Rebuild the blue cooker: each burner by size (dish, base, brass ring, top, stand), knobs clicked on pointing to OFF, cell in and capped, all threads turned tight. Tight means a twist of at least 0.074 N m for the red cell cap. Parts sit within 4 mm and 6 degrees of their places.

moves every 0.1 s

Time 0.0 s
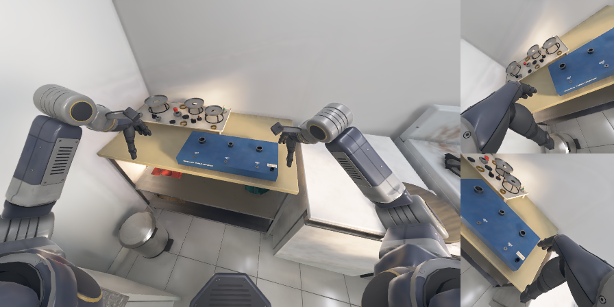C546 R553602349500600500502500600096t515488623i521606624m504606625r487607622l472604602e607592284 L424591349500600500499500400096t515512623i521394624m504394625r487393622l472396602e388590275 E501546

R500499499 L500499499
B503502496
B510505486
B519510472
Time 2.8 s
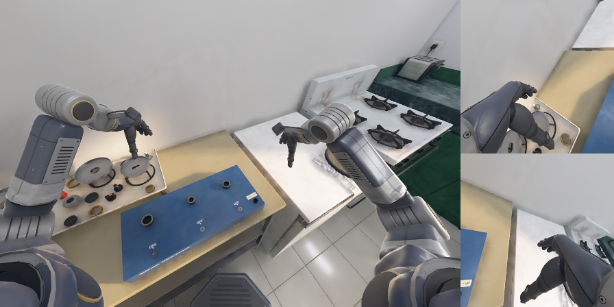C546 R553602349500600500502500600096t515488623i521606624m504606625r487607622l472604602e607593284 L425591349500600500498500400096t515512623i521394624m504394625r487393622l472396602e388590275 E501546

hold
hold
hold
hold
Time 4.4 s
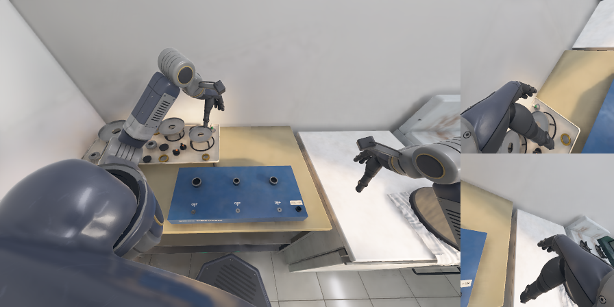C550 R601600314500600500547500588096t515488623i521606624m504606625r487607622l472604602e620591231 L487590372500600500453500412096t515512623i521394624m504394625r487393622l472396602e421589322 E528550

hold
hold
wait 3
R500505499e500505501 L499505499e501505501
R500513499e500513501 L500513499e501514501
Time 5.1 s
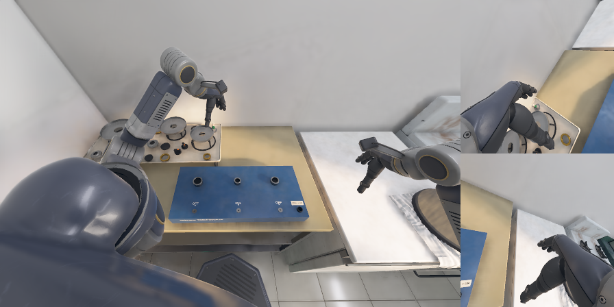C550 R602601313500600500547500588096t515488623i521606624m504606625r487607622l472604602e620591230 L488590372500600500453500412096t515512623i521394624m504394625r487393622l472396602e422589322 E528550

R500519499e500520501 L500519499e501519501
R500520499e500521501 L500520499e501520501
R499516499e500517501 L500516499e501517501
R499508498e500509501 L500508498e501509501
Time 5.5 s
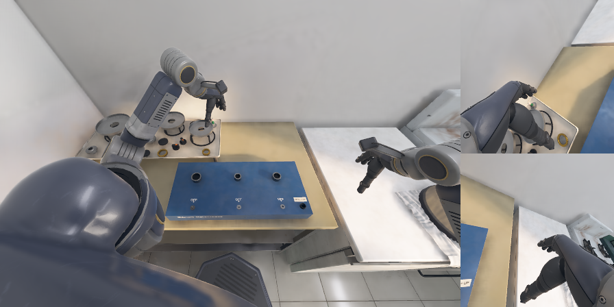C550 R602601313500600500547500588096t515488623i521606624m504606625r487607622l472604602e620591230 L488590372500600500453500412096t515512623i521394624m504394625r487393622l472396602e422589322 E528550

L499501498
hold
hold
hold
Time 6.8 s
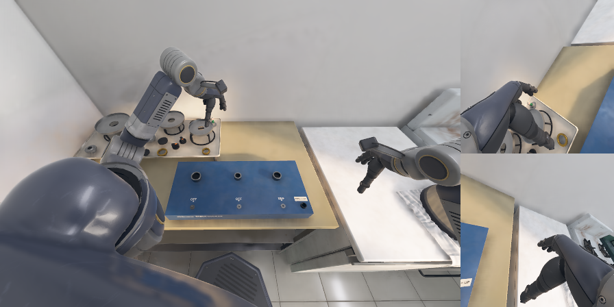C550 R602600313500600500547500588096t515488623i521606624m504606625r487607622l472604602e620591230 L488590372500600500453500412096t515512623i524395624m506394625r490460568l479461562e422589322 E528550

Lt500499501i500503501m500502500r500500497l500499496
L498502502t500490501i500513501m500510500
L496505505501499499500t500489501i500515501m500512500
L492509511503498498500t500485501i500512500m500512500
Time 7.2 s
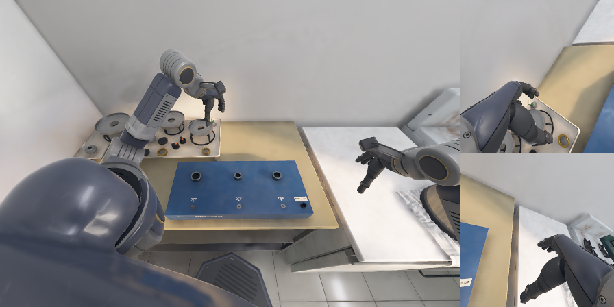C550 R602600313500600500547500588096t515488623i521606624m504606625r487607622l472604602e620591230 L487591374501600501454501411081t515502624i524408626m506404625r490460566l478461560e421590322 E528550

L487514517504497498500t500487500i500510500m500512500
L483518523505496498500t500487500i500510500m500512500
L481521527506496498500t500494500i500504500m500511500
L480522529507495498500t500495500i500504500m500505500
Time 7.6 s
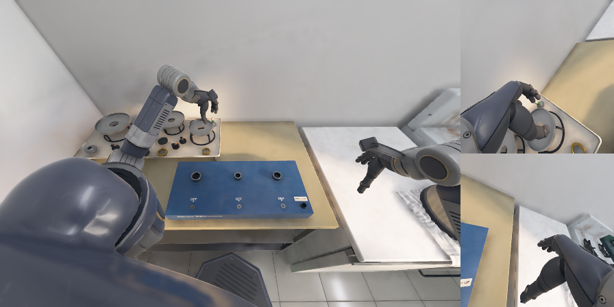C550 R602600313500600500547500588096t515488623i521606624m504606625r487607622l472604602e620591230 L479600386504600509459510409057t515490624i524417626m506418625r490460566l478461560e420597316 E528550

L480523529507495497500t500498500i500501500m501500500e498516485
L481522527507495497500t500486499i500508499m500504499r500499498l501500498e499514487
R500500499 L483521524506496498500t499500500i500501500m500501500r500499500l501500499
L486519518505497499500t500501500
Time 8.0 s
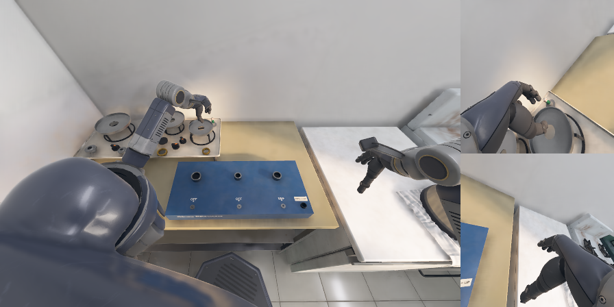C550 R602600313500600500547500588096t515488623i521606624m504606625r487607622l472604602e620591230 L472609397507598517465518408045t515482624i524422625m506420625r490460565l479460559e420603310 E528550

L490517513504498499500r500500501
L495513508503498499500
L497509503
L499504500
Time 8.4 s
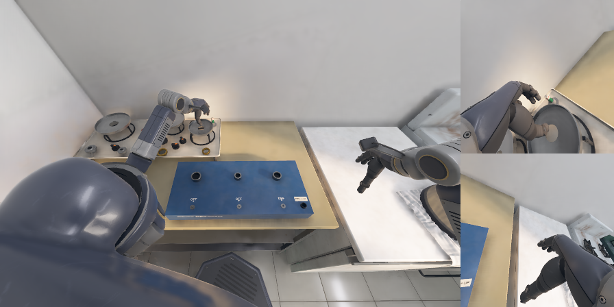C550 R602600313500600500547500588096t515488623i521606624m504606625r487607622l472604602e620591230 L469615402508597521468522408052t515487624i524420626m506419625r490460566l479461559e421607308 E528550

L500501499
hold
hold
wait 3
L499498498
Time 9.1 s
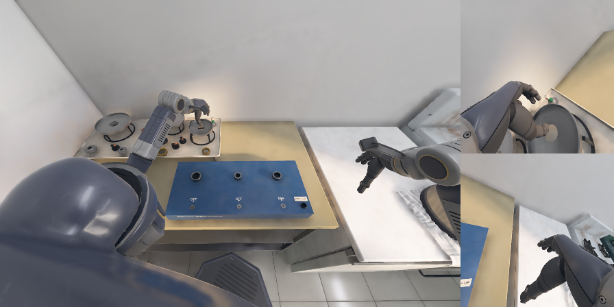C550 R602600313500600500547500588096t515488623i521606624m504606625r487607622l472604602e620591230 L469616402507597521468522408052t515487624i524420626m506419625r490460566l479461559e421607307 E528550

hold
hold
hold
L500503498
L500507497
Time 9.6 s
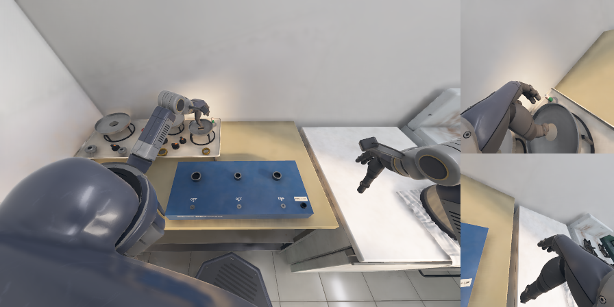C550 R602600313500600500547500588096t515488623i521606624m504606625r487607622l472604602e620591230 L469616401507597521468522408052t515487624i524420626m506419625r490460566l479461559e421608307 E528550

L500511497
L500513498
L501511499
L501506499
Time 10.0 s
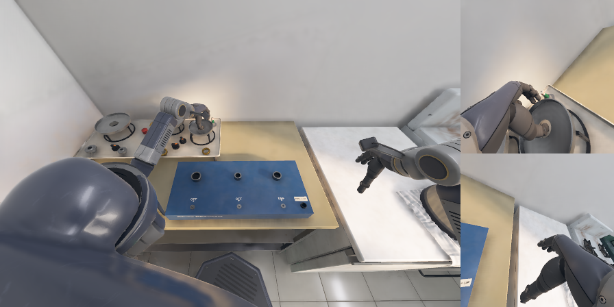C550 R602600313500600500547500588096t515488623i521606624m504606625r487607622l472604602e620591230 L469621401508597521468523408052t515487624i524420626m506419625r490460566l479461559e422610305 E528550

L500502499
hold
hold
Lt500495500i500504500m500504500
Lt500487500i500512500m500512500
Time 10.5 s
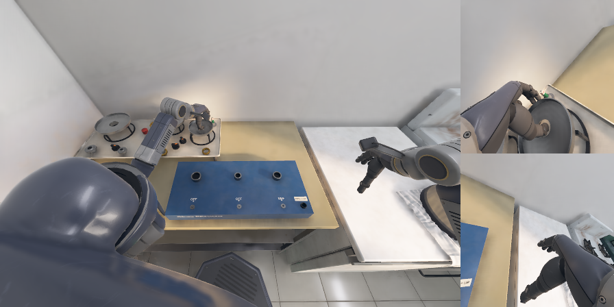C550 R602600313500600500547500588096t515488623i521606624m504606625r487607622l472604602e620591230 L469622401507597521468522408051t515486624i524420626m506420625r490460566l479461559e422611304 E528550

L500500499i500512500m500512500
Lt500490500
Lt500497499i500500499m500499499r500500499
Lt501493498i499501498m500500498r500500497l500500497
Li499501499
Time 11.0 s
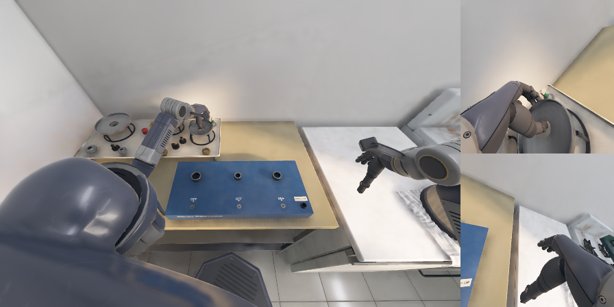C550 R602600313500600500547500588096t515488623i521606624m504606625r487607622l472604602e620591231 L469622401507597521468522408040t515481625i524426625m506426625r490460565l479461559e422611304 E528550

Lt501491498i499506499m500505499r500500497
Lt500492499m500506500r500500497l500500498
hold
Lr500500497l501499498
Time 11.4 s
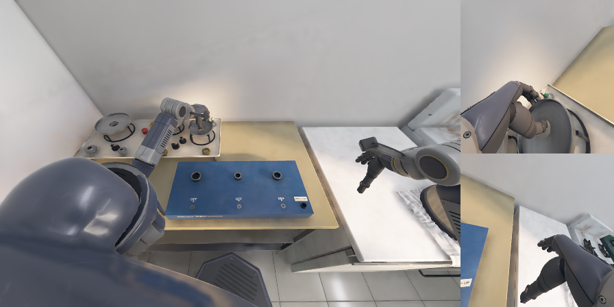C550 R602600313500600500547500588096t515488623i521606624m504606625r487607622l472604602e620591230 L469622401507597521468523408038t515480624i523427625m506427625r490460561l479460555e422611304 E528550

Le496495502
Lm500503499r500499498l500499498e487487503
Le479478504
Le476473504
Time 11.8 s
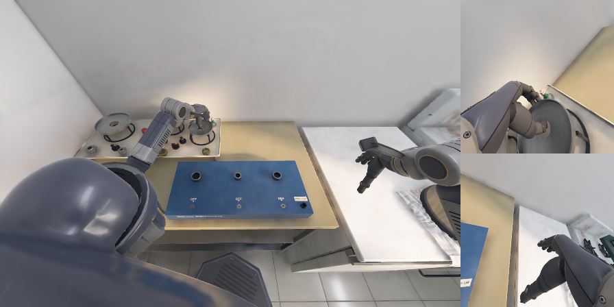C550 R602600313500600500547500588096t515488623i521606624m504606625r487607622l472604602e620591230 L469622401507597521468523408038t515481624i523427625m506427625r490459559l478459553e417606305 E528550

Li500504500r500499498l500500499e477471504
Le479469505
Le482467506
Le484465507
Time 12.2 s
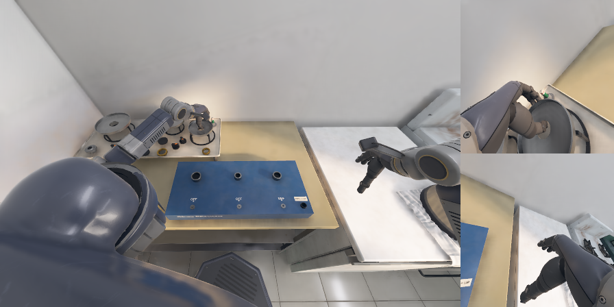C550 R602600313500600500547500588096t515488623i521606624m504606625r487607622l472604602e620591230 L469622401507597521468523408038t515481624i524427626m506427625r490458557l478459552e407592307 E528550

Le486463507
Le492472506
hold
hold
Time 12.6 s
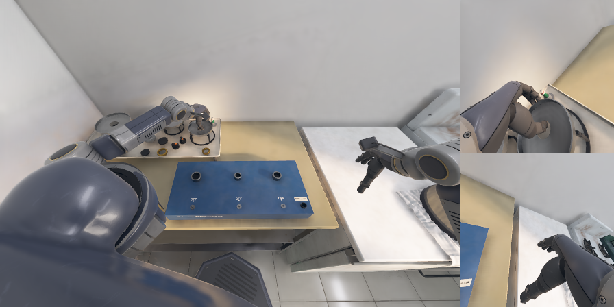C550 R602600313500600500547500588096t515488623i521606624m504606625r487607622l472604602e620591230 L469622401507597521468523408038t515480624i524427626m506427625r490458557l478459552e403581308 E528550

L500498499
L500495498
L500489498
L503480495500502500500e498488503
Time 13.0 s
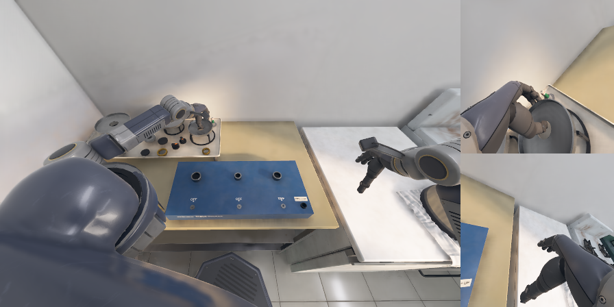C550 R602600313500600500547500588096t515488623i521606624m504606625r487607622l472604602e620591230 L469621401508597521468522408039t515481624i524427626m506427625r490458557l478459552e403580308 E528550

L507475488501503500500e496485501
L515477476503507499500
L522483464504510498500
L526490458504512498500
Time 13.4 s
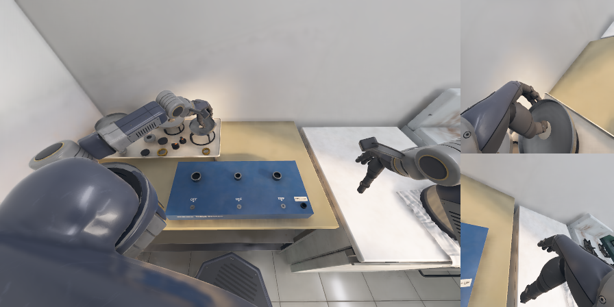C550 R602600313500600500547500588096t515488623i521606624m504606625r487607622l472604602e620591230 L476611392511596524459527413039t515481624i524427626m506427625r490458557l478459552e400578305 E528550

L527496457504513498500e493507485
L528499457504513497500e495508486
L528500457504512497500e496510486
L528500457504513497500
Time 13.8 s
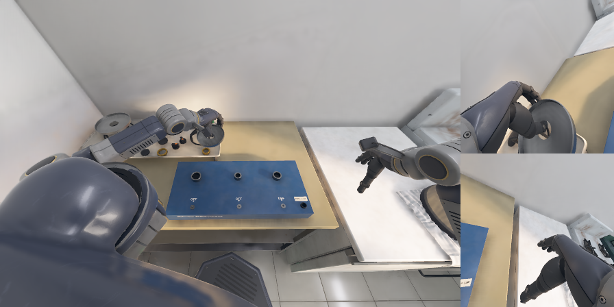C550 R602600313500600500547500588096t515488623i521606624m504606625r487607622l472604602e620591230 L488611373520594528445534424039t515481624i524427626m506427625r490458557l478459552e397582298 E528550

L527499457503513497500
L527500457503513497500
L527500457503513496500t502490499
L527500458503513496500e501510493
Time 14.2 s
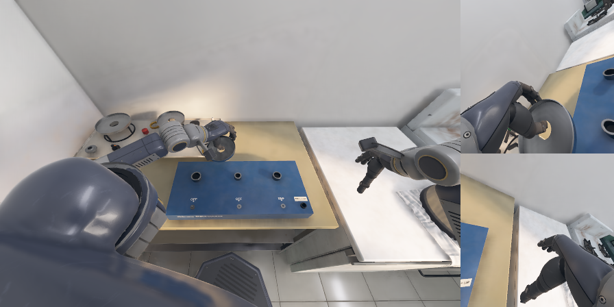C550 R602601313500600500547500588096t515488623i521606624m504606625r487607622l472604602e620591231 L501611355530591528433541438039t515481625i524427626m506427625r490458557l478459552e397588292 E528550

L526502459503512496500e502510494
L525508460502512496500
L522515464502511496500
L515521476502507497500
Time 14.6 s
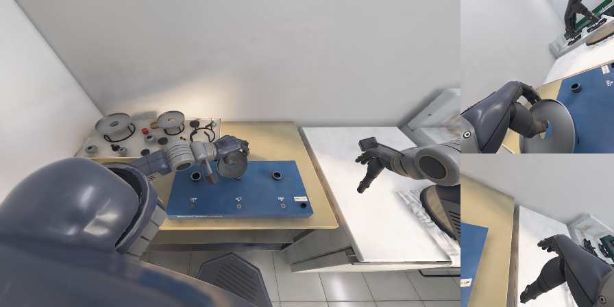C550 R602601313500600500547500588096t515488623i521606624m504606625r487607622l472604602e620591231 L512614338540588526426548453039t516481625i524427626m506427625r490458557l478459552e398594288 E528550

L508523486501504499500
L503519494
L500513498t499490498
L499506499
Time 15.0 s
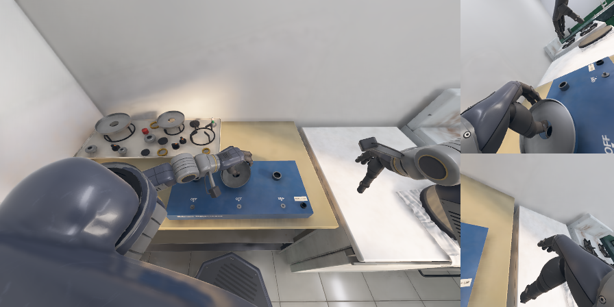C550 R602601313500600500547500588096t515488623i521606624m504606625r487607622l472604602e620591231 L514623335542587525425549456039t516481625i524427626m506427625r490458557l478459552e400599284 E528550

hold
L499499499
hold
hold
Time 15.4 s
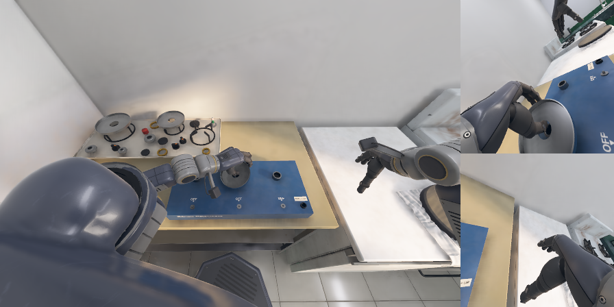C550 R602601313500600500547500588096t515488623i521606624m504606625r487607622l472604602e620591231 L514623335542587525425549456039t515481625i524427626m506427625r490458557l478459552e399599284 E528550

L500502499498500502500
L500505500497500503500
L500508500497500503500
L500509499
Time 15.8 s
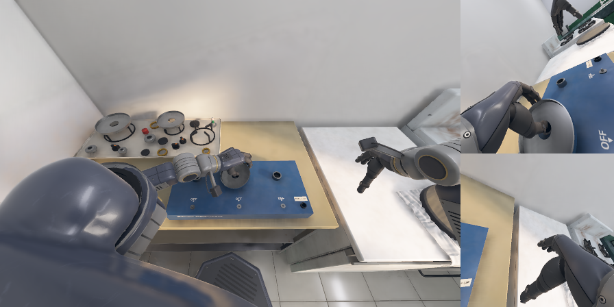C550 R602601313500600500547500588096t515488623i521606624m504606625r487607622l472604602e620591231 L514626335539589522423545454039t515481625i524427626m506427625r490458557l478459552e400599286 E528550

L500508498
L499505499t501493499i500504499
Lt500498500i500501500m500501500
Lt500501500i500499500m500499500
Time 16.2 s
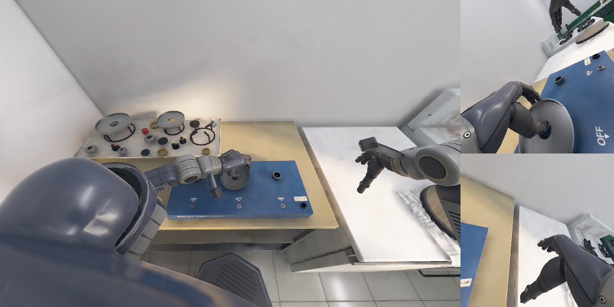C550 R602601313500600500547500588096t515488623i521606624m504606625r487607622l472604602e620591231 L514628335539589522423545454039t515481625i524427626m506426625r490458557l478459552e400599286 E528550

L499500499t500503500i500498500m500498500
L499499498t500504500i500497500m500497500
L499498498t500506500i500496500m500496500
L498497498t500507500
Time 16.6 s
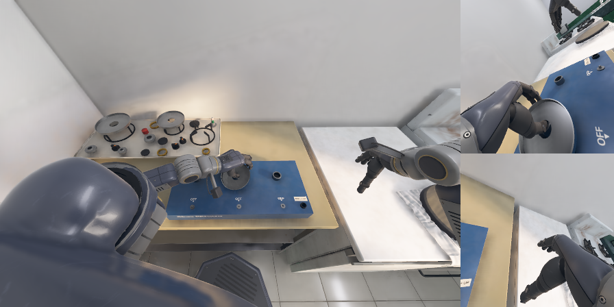C550 R602601313500600500547500588096t515488623i521606624m504606625r487607622l472604602e620591231 L514628335539590522423544454042t515481625i524424626m506423626r490458557l478459552e400599285 E528550

L498494498t500508500m500499500
L497493498t500508500
L497492497t501508500
L497492498t501497500i499505500m500505500r500501509l501502507
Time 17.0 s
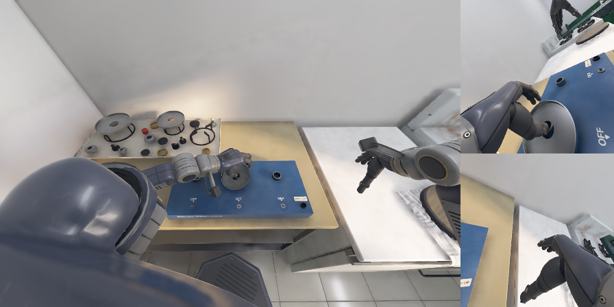C550 R602601313500600500547500588096t515488623i521606624m504606625r487607622l472604602e620591231 L513625334539590522423544454050t515487624i524421626m506422626r490458557l478459552e399598286 E528550

L500494499499500502500t500488500i499513500m500513500
L502497500498500503500t500487500i500513500r500501507
L505498501497500505500t500488500i500513500m500513500l500500502
L506498503497500507500t500489500m500506500
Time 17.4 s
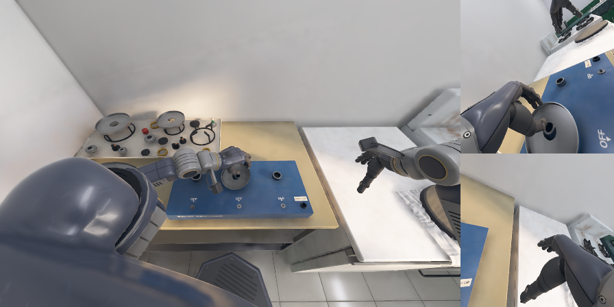C550 R602601313500600500547500588096t515488623i521606624m504606625r487607622l472604602e620591231 L514624334534592519421539453026t515475625i524435626m506435626r490460566l479461559e401597291 E528550

L507498503496500509500t500499500i500503499m500502499
L507498503496500509500t500496499i500505499m500504499r500500499l500500499
L507500503496500507500t500498500i500501500m500502500r499500500l501500500
L505502502497500505500t500497500i500501500m500501500
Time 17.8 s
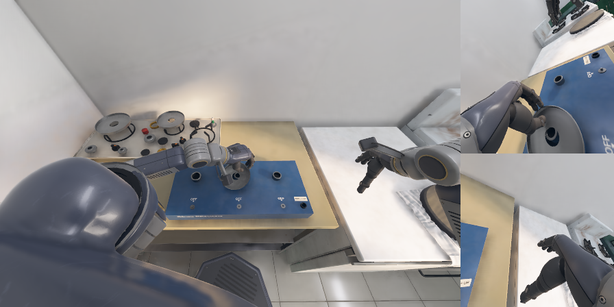C550 R602601313500600500547500588096t515488623i521606624m504606625r487607622l472604602e620591231 L517624336523597513417526451014t515470624i524441625m506440625r490460565l479461559e407595304 E528550

L503502500499500503500t500493499i499502499m500502499r500500498l500499499
L501502500t500499500i500500499m500501500r500500501l500500501
L500502499500500500500t500499500i500499500m500499500r500500501l500500501
Lm500499501
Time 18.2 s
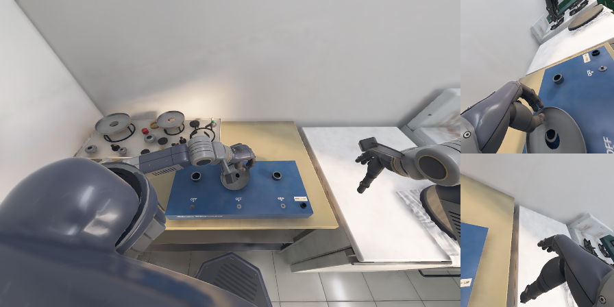C550 R602601313500600500547500588096t515488623i521606624m504606625r487607622l472604602e620591231 L517625336520597512416523450011t515466624i523441625m506441625r490460566l479461560e408595306 E528550

hold
hold
L501500500t500495500i500504500m500505500
L502501500m500506500
Li500504500
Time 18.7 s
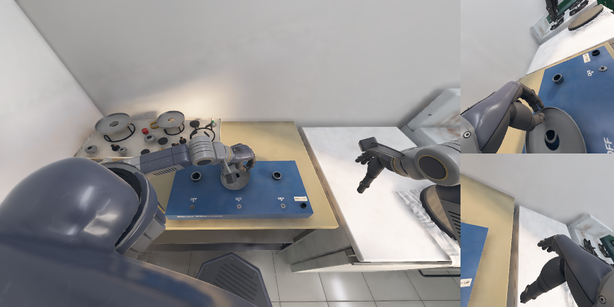C550 R602601313500600500547500588096t515488623i521606624m504606625r487607622l472604602e620591231 L518625337520597512416523451006t515463624i524443625m506443626r490460566l479461560e409595307 E528550

Lt500496500i500505500m500506499
L501499500t500496500
L502498502501500499500t500496500i500505500m500501500
L502499502t500496498i500501499m500501499r500500499l500500499
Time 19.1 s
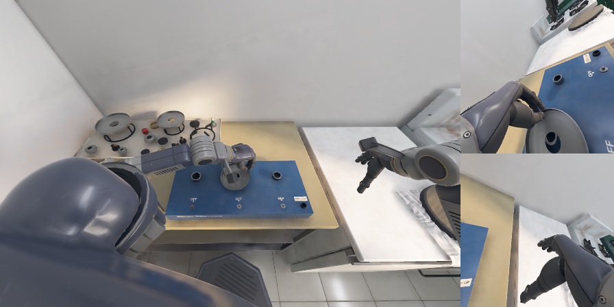C550 R602601313500600500547500588096t515488623i521606624m504606625r487607622l472604602e620591231 L519625337521597512416524451000t515462625i524447626m506447626r490460566l479461560e409595307 E528550

L502499501t501491497i499502499m499504498r500500497l500500498
Lt501487495i498505498m499506497l501500497
Li498505498r500500497
Li499506497m500507497r500500497l501499497
